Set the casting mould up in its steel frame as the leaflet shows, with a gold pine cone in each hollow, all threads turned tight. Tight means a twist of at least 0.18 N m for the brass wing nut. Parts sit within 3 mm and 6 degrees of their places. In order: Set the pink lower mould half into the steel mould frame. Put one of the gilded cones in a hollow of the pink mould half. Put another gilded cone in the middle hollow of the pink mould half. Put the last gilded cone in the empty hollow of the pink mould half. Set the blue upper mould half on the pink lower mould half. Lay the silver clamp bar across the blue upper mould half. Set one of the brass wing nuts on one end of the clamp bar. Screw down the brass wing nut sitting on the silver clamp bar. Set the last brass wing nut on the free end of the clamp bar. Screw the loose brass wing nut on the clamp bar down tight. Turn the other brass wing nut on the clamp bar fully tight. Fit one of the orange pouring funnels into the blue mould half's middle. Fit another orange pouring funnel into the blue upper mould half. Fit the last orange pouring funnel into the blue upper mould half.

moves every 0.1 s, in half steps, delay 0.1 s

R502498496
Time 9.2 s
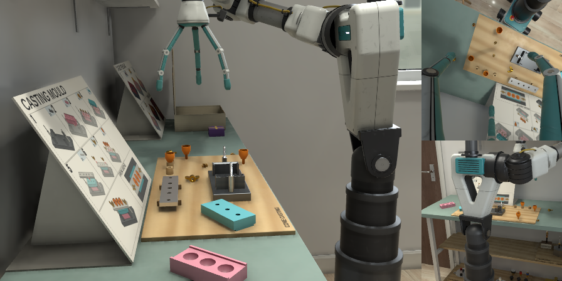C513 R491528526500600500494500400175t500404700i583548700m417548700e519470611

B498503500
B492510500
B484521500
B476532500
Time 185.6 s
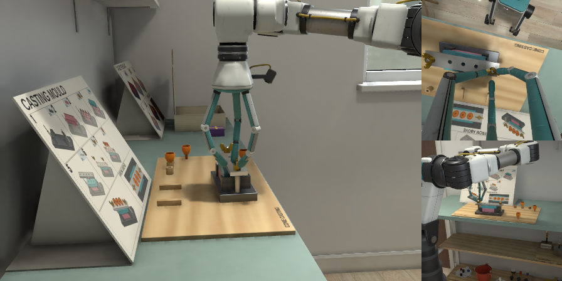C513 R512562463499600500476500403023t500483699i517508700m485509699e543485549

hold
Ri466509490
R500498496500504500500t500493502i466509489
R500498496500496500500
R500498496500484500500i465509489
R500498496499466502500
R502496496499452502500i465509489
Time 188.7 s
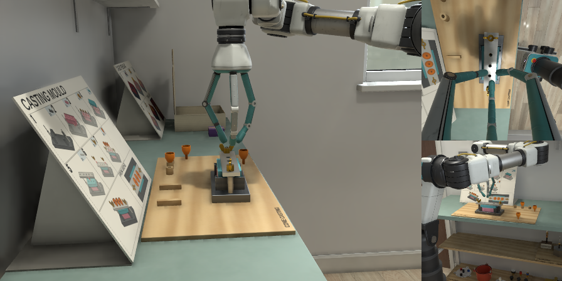C513 R512554480499600499592501462021t500483699i515509699m485509700e552486563

R502500561503406499500
R502500561503406499500
R503500559501408498500e540510541
R504500557500410500500
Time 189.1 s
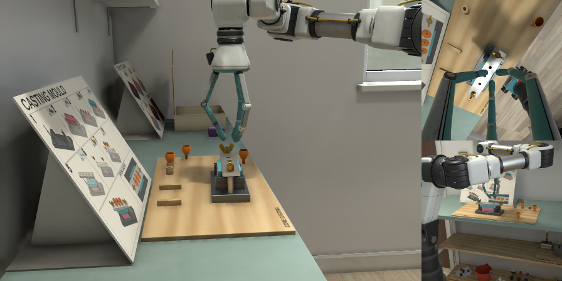C513 R512554491500600500598500517021t500483699i515509699m485509700e559489571

R504498548500424500500
R503500537502440501500
R500498522502464501500
hold
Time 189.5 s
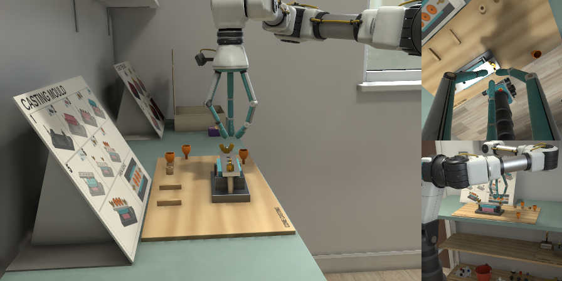C513 R513554498500600500586500552021t500483699i515509699m485509700e563490574

hold
R503498499
R504498497500498500500
hold
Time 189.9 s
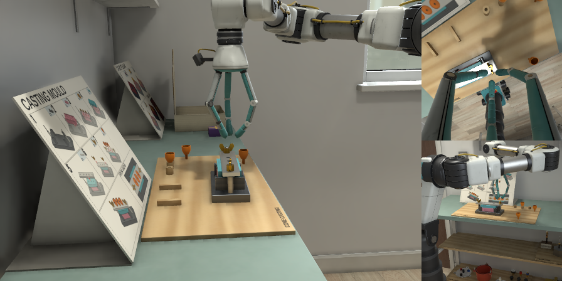C513 R513554499500600500581500558021t500483699i515509699m485509700e564490575

hold
hold
R500502496500508500500
R498506495500516500500
R497514492500528500500
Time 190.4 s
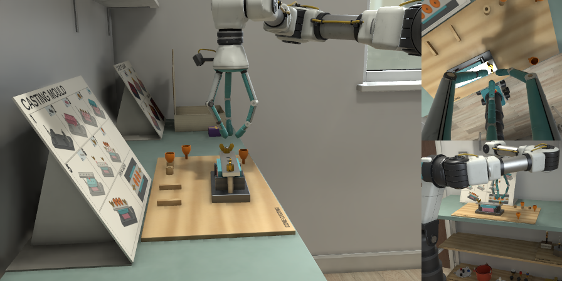C513 R513555499500600500581500558021t500483699i515509699m485509700e564490575

R498518490500534500500
R500524491500530500500
R501528494
R500528496
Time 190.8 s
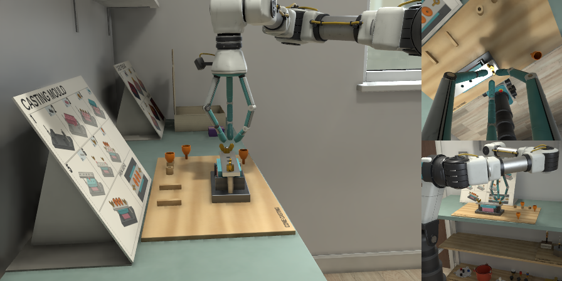C513 R512557498500600500589500545021t500483699i515509699m485509700e563492574

R502524496
R502516496
hold
hold
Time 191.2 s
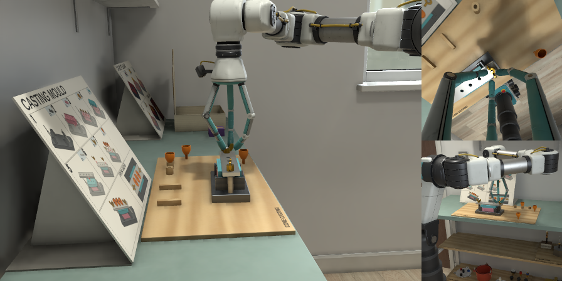C513 R512562498500600500591500542021t500483699i515509699m485509700e562494574

hold
hold
R502498496502522501500e500496500
R500498496502544501500
R498496495500562500500
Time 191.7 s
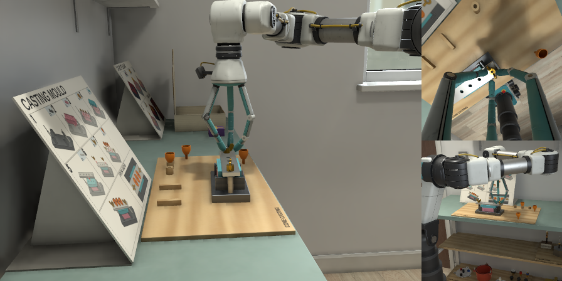C513 R512562498500600500593500538021t500483699i515509699m485509700e562494574

R496496494500570500500
R498498495500574500500
R498498495500574500500e500496500
R496498494500574500500
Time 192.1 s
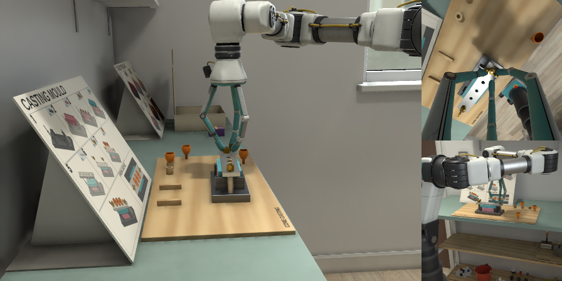C513 R511562497500600500600500501022t500483699i516509699m485509700e562494573

R495498496500576500500i498500500
R495498497500586500500i495500500
R494498499500598500500i493501499e500496500
R495498502500606500500t500498501i491501499
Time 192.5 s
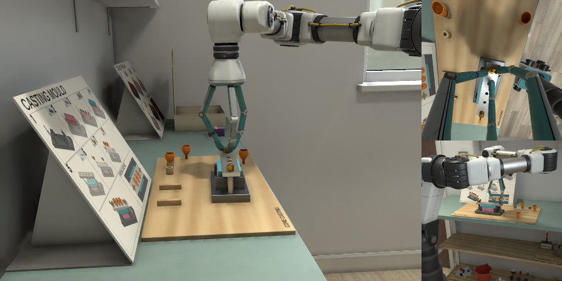C513 R510562497500600500594500466023t500484699i520507700m485509700e561493573

R495498502502610501500
R495498502502612501500i491501498
R495498502501612503500e502496501
R495498502499612502500i492501498
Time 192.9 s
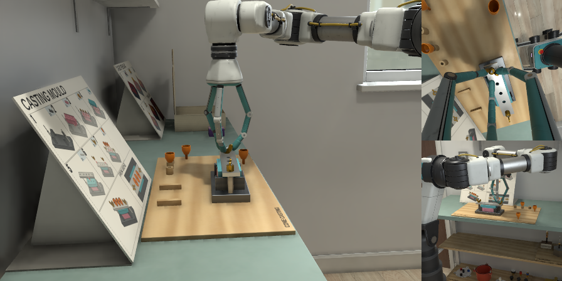C513 R509562497500600501555501416022t500483700i518508700m485509700e560492572

R496498505499612502500i490502498
R497498505500612500500
R497498505500612500500i490502498e506494505
R500498504500602500500t500498500i489502497
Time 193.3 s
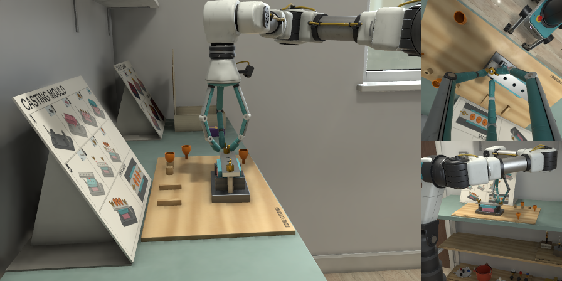C513 R508562498500600501498501400022t500484700i518508700m485509700e561492573

R500498504500588500500i489501497
R501498503500568500500i489501497
R502498501500548500500
R504496500500536500500i486502497
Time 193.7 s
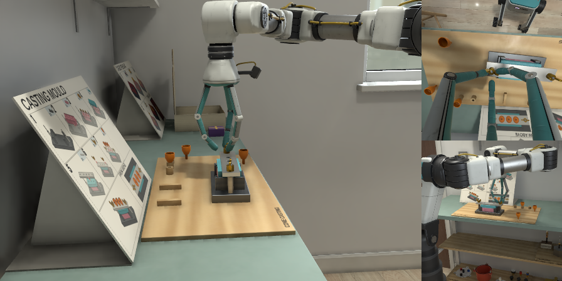C513 R507562499500600500458501409023t500484699i518508700m485509700e561491573

R505496498500530500500i484503497
R505496498500526500500t500497500i484503497
R504498497500526500500i483503496
R504496497500500500500i481503496
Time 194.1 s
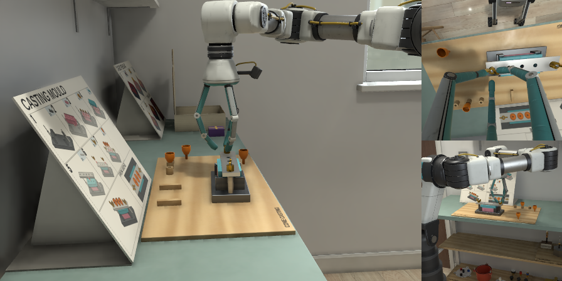C513 R507562500500600500441501419023t500484699i520508700m485509700e562491573

R502496496i480503496
Rt500497501
Ri479503495
Rt500497501i479503495
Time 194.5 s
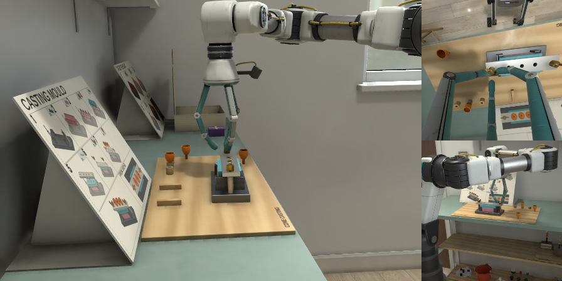C513 R508562500501600500442500418023t500484699i519508700m485509700e562491573

Ri478503494
R503498499502510501500
R503498499502522501500t500497501i477503494
R503498499502526501500
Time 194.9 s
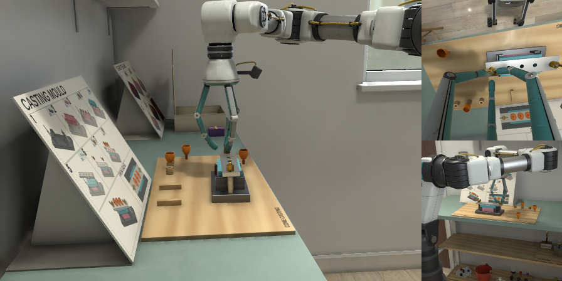C513 R508562500501600500443501418023t500483699i518508700m485509700e562491573

Rt500496501i476503493
Ri475503493
Rt500496501
Ri474503493
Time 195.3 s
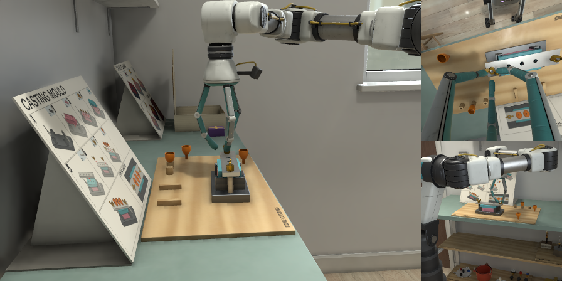C513 R508562500501600501435501424023t500484699i518508700m485509700e561491573

hold
Ri474503492
Rt500496501i475503492
R500496500499506502500i474503492
R500496500499514502500
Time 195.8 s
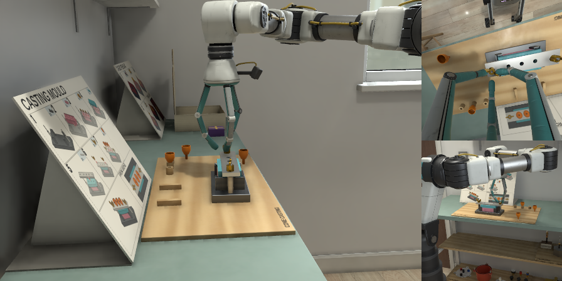C513 R508562500501600501434501424022t500483700i516509700m485509700e561491573

R502496501499518502500
R500498500500516500500
Ri473503492
hold
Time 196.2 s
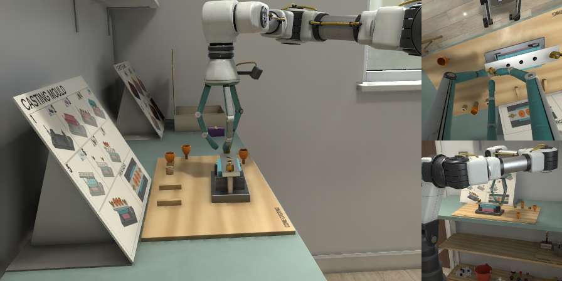C513 R508562500500600500430500429022t500483699i516509700m485509700e562491574

hold
R502498501500510500500i472503491
R502498501500514500500
R500496500500514500500i472502491
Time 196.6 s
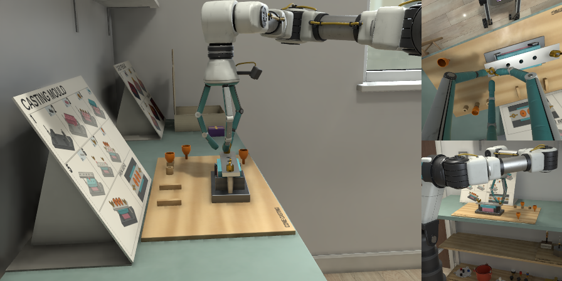C513 R508562500501600500428501431022t500483700i516509700m485509700e562491574

hold
R500496500
hold
Ri471502491
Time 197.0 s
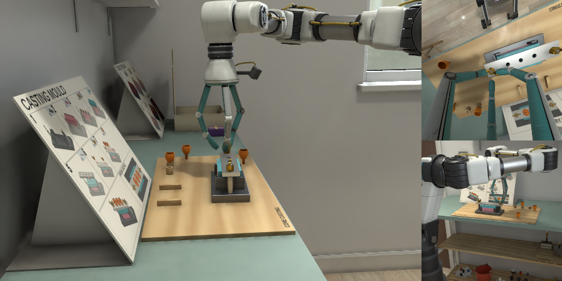C513 R508562500501600500425501434022t500483700i516509700m485509700e562491574

hold
Ri471502490
R500498500501510503500
R500498500501514503500i470502490
R500498500500514500500
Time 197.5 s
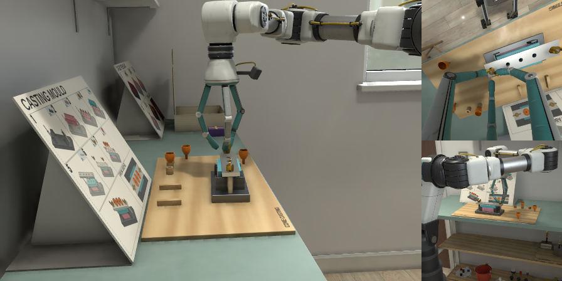C513 R508562500500600500424500435022t500483700i516509700m485509700e562491574

R500496500500510500500
Ri470501490
hold
hold
R501496498500492500500
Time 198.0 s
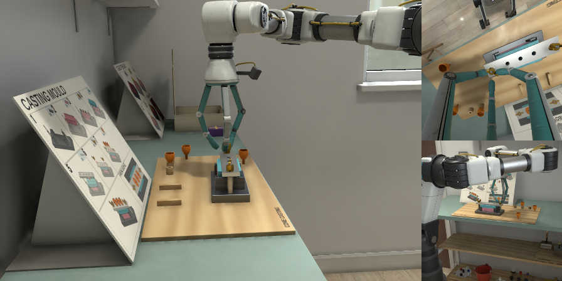C513 R508562500501600500422501438022t500483700i516509700m485509700e562491574

R499496497500480500500i469501490e502494501
R500496496500460500500
R498496495502446501500
R497494496502440501500
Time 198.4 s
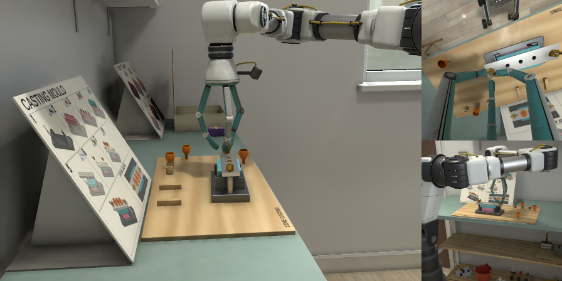C513 R508562500501600500433501425020t500482700i511510699m485509700e562491573

R497492496502440501500i474500490
R497484496499442502500t500498500i477499490
R497476496499446502500i479498491
R497466496499462502500t500499500i481498492
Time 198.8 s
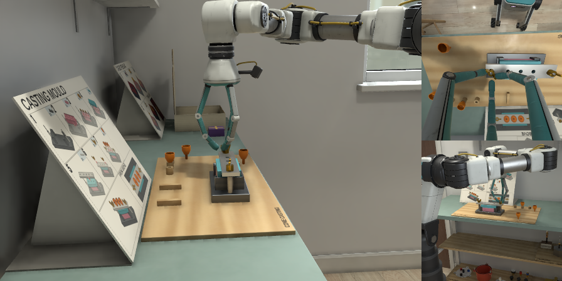C513 R508561499501600500460501408021t500480700i504513697m485509700e561491573

R499462497t500501500i484499493
R501470498500490500500t500503500i496494498
Ri514503506
Ri518504507
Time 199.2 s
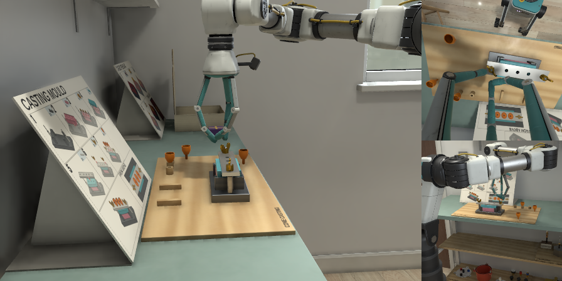C513 R508557499500600500469500405018t500482700i496511694m485509700e561490573

R502496496i518498506
Ri511495503
hold
R503496499t500498500i504500500m498501500
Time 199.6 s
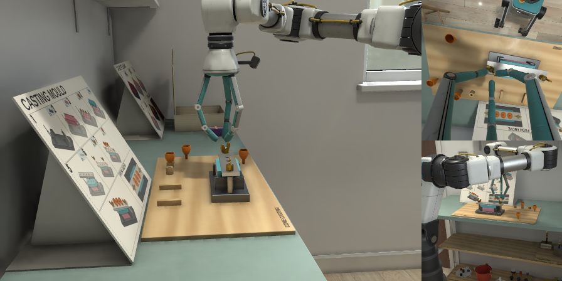C513 R508556499500600500469500405021t500482700i513509700m485509700e561489573

R502490501t500493500i508504500m493504500
R506484507t500493500
R512488521502496501500
R522498542502492501500
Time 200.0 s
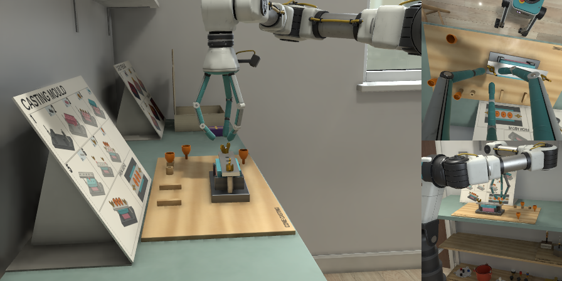C513 R508555500500600500470500405037t500475700i521512700m479512700e562489574

R532512568500484500500e564508552
R541526590500480500500
R549534607500476500500
R553538612500476500500
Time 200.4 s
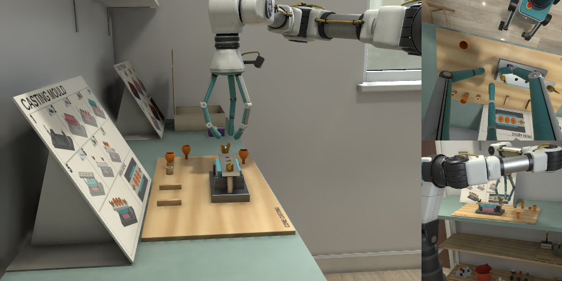C513 R512558511500600500477500403037t500475700i522513700m478513700e569490579

R551536608500478500500
R547532597500480500500
R536524574500484500500
R527516550502488501500
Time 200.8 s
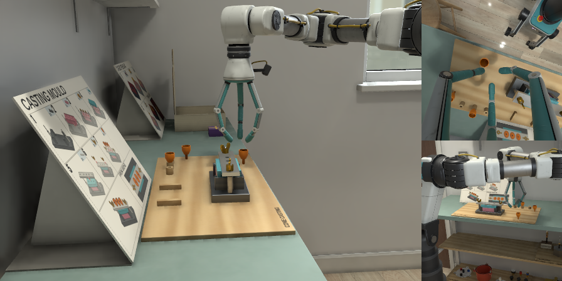C513 R520563527500600500489500401037t500475700i522513700m478513700e585494589

R516508527
hold
hold
hold
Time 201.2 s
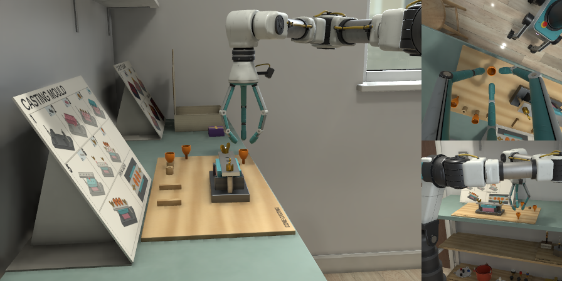C513 R522565533500600500493500400037t500475700i522513700m478513700e592496592

hold
R502508496
R502518496
R502532496
R501540498
R501540498
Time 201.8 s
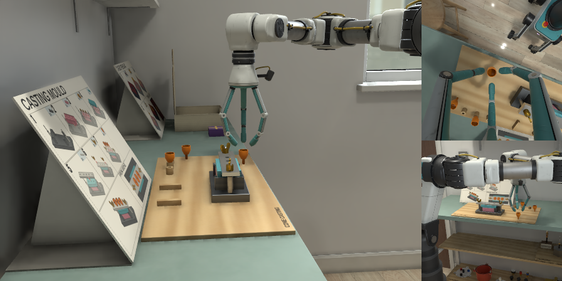C513 R522568532500600500493500400037t500475700i522513700m478513700e592497592

R501532498
R501518498500500500500
hold
hold
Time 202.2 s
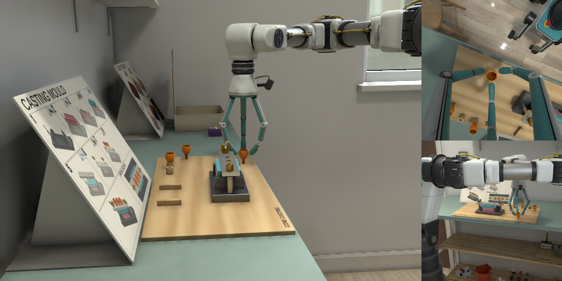C513 R522574532500600500493500400037t500475700i522513700m478513700e592498592

Rt500504500i497498500m503498500
Rt500506500i495497500m505497500
Rt500506500i495497500
Rt500506500i495497500m505497500
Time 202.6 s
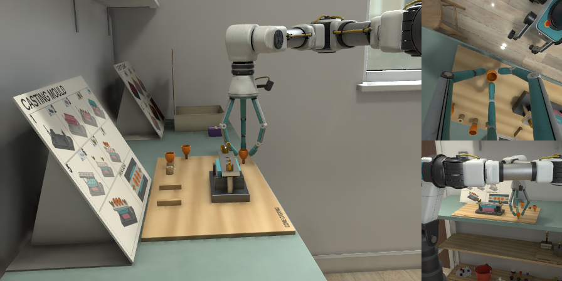C513 R522574532500600500493500400028t500480700i518510700m482510700e592498592

Rt500506500i495497500m505497500
Rt500502500i495497500m505497500
Rt500505498i494497498m505497498
Rt500508497i490494496m510494496
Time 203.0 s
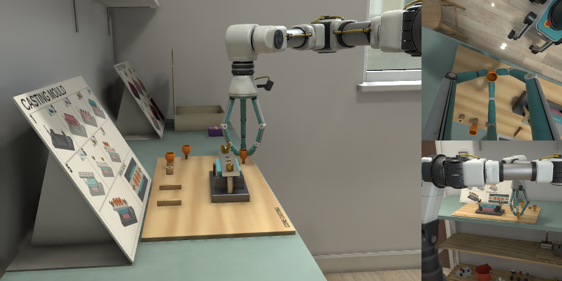C513 R522574532500600500493500400022t500483701i515509701m484509700e592498592

hold
hold
R504488497
R504474497
